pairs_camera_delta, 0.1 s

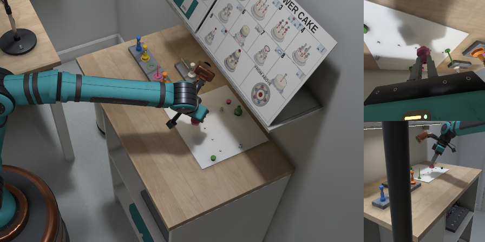R 49 -18 1690, 20 26 95, -84 -45 30, 13. Camera 1415, 4 -61 -79

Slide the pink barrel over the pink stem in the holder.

position x=-52 y=-49 z=+2 rotation rx=+0.5 ry=-7.4 rz=-9.5 grip=-13
